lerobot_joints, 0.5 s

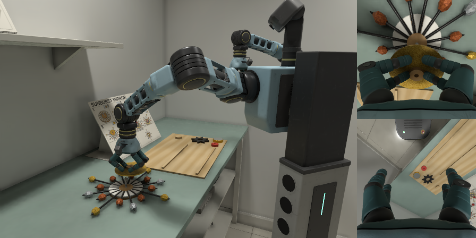R joints 113 10 -77 99 116 -102 5, 322 40 334, 0 0 -100, 0 100 0, 112, tips 19 -66 131, 19 66 131, -19 66 131, -19 -66 131. L joints 62 132 -96 111 -83 59 33, 149 598 59, -2 1 -100, 55 84 0, 14, tips 19 16 108, 19 -15 107, -19 -20 109, -19 20 109. Torso joints 655. Base. Camera -693 732 464, 91 -35 -24, -36 -93 1
{"right_j1.pos": 113.4, "right_j2.pos": 10.3, "right_j3.pos": -76.8, "right_j4.pos": 99.3, "right_j5.pos": 116.2, "right_j6.pos": -102.2, "right_j7.pos": 4.6, "right_grip.pos": 100, "right_thumb_x.pos": 18.6, "right_thumb_y.pos": -65.9, "right_thumb_z.pos": 131.1, "right_index_x.pos": 18.6, "right_index_y.pos": 65.7, "right_index_z.pos": 131.2, "right_middle_x.pos": -18.6, "right_middle_y.pos": 65.7, "right_middle_z.pos": 131.2, "right_ring_x.pos": -18.6, "right_ring_y.pos": -65.7, "right_ring_z.pos": 131.2, "left_j1.pos": 62.4, "left_j2.pos": 131.6, "left_j3.pos": -96.3, "left_j4.pos": 110.9, "left_j5.pos": -82.7, "left_j6.pos": 59.2, "left_j7.pos": 33.2, "left_grip.pos": 13, "left_thumb_x.pos": 18.5, "left_thumb_y.pos": 15.7, "left_thumb_z.pos": 107.8, "left_index_x.pos": 18.6, "left_index_y.pos": -14.6, "left_index_z.pos": 106.9, "left_middle_x.pos": -18.6, "left_middle_y.pos": -19.9, "left_middle_z.pos": 108.9, "left_ring_x.pos": -18.6, "left_ring_y.pos": 20.3, "left_ring_z.pos": 109.1, "t1.pos": 655.5, "forward.pos": 0.0, "left.pos": 0.0, "turn_left.pos": 0.0}

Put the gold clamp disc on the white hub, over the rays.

{"right_j1.pos": 113.4, "right_j2.pos": 10.3, "right_j3.pos": -76.9, "right_j4.pos": 99.3, "right_j5.pos": 116.2, "right_j6.pos": -102.2, "right_j7.pos": 4.6, "right_grip.pos": 100, "right_thumb_x.pos": 18.6, "right_thumb_y.pos": -65.8, "right_thumb_z.pos": 131.2, "right_index_x.pos": 18.6, "right_index_y.pos": 65.7, "right_index_z.pos": 131.2, "right_middle_x.pos": -18.6, "right_middle_y.pos": 65.7, "right_middle_z.pos": 131.2, "right_ring_x.pos": -18.6, "right_ring_y.pos": -65.7, "right_ring_z.pos": 131.2, "left_j1.pos": 62.7, "left_j2.pos": 132.1, "left_j3.pos": -98.1, "left_j4.pos": 108.7, "left_j5.pos": -82.0, "left_j6.pos": 58.2, "left_j7.pos": 29.6, "left_grip.pos": 12, "left_thumb_x.pos": 18.5, "left_thumb_y.pos": 16.1, "left_thumb_z.pos": 108.5, "left_index_x.pos": 18.6, "left_index_y.pos": -14.9, "left_index_z.pos": 106.9, "left_middle_x.pos": -18.6, "left_middle_y.pos": -15.7, "left_middle_z.pos": 106.9, "left_ring_x.pos": -18.6, "left_ring_y.pos": 15.5, "left_ring_z.pos": 107.2, "t1.pos": 655.5, "forward.pos": 0.0, "left.pos": 0.2, "turn_left.pos": 0.0}
